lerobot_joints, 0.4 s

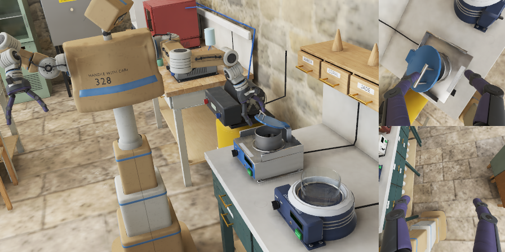R joints 15 122 14 140 -57 16 -107, 344 -372 495, 56 10 -82, -9 -98 -17, 126, tips 0 -74 146, 0 74 147. L joints 91 -10 95 106 67 -13 -63, 367 556 275, 19 33 -92, 53 -83 -18, 92, tips 0 55 146, 0 -54 146. Torso joints 740. Camera 1836 -64 1047, -88 18 -44, 26 96 -12
{"right_j1.pos": 15.4, "right_j2.pos": 121.9, "right_j3.pos": 14.2, "right_j4.pos": 139.7, "right_j5.pos": -56.8, "right_j6.pos": 15.8, "right_j7.pos": -106.7, "right_grip.pos": 100, "right_thumb_x.pos": 0.0, "right_thumb_y.pos": -74.4, "right_thumb_z.pos": 146.1, "right_index_x.pos": 0.0, "right_index_y.pos": 73.6, "right_index_z.pos": 146.7, "left_j1.pos": 91.3, "left_j2.pos": -9.8, "left_j3.pos": 95.1, "left_j4.pos": 105.7, "left_j5.pos": 66.7, "left_j6.pos": -13.2, "left_j7.pos": -62.7, "left_grip.pos": 73, "left_thumb_x.pos": 0.0, "left_thumb_y.pos": 54.7, "left_thumb_z.pos": 145.8, "left_index_x.pos": 0.0, "left_index_y.pos": -54.2, "left_index_z.pos": 146.3, "t1.pos": 740.3}

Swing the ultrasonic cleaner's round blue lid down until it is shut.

{"right_j1.pos": 15.4, "right_j2.pos": 121.8, "right_j3.pos": 14.1, "right_j4.pos": 139.7, "right_j5.pos": -56.8, "right_j6.pos": 15.8, "right_j7.pos": -106.8, "right_grip.pos": 100, "right_thumb_x.pos": 0.0, "right_thumb_y.pos": -74.4, "right_thumb_z.pos": 146.1, "right_index_x.pos": 0.0, "right_index_y.pos": 73.6, "right_index_z.pos": 146.8, "left_j1.pos": 86.9, "left_j2.pos": -13.6, "left_j3.pos": 98.1, "left_j4.pos": 105.7, "left_j5.pos": 64.1, "left_j6.pos": -16.2, "left_j7.pos": -57.5, "left_grip.pos": 73, "left_thumb_x.pos": 0.0, "left_thumb_y.pos": 54.8, "left_thumb_z.pos": 146.5, "left_index_x.pos": 0.0, "left_index_y.pos": -53.2, "left_index_z.pos": 146.5, "t1.pos": 740.3}
